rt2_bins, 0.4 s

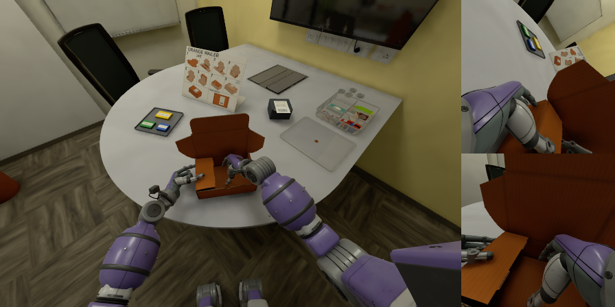R 471 -19 801, -1 45 -89, 100 2 0, 50, tips 8 2 124, 14 90 126, 6 43 74, -10 40 66. L 482 95 819, 44 -89 -11, -81 -44 39, 51, tips 18 -1 125, 15 -92 125, 6 -44 75, -10 -40 66. Base. Head -6 52. Camera 137 -8 1361, 61 -6 -79, -10 -99 0

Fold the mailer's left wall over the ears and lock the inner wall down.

0 126 154 170 121 129 131 121 134 128 128 129 129 127 128 128 128 128 128 128 128 128 128 128 128 128 123 127 128 128 129 129 129 128 128 128 128 128 128 128 128 128 128 128
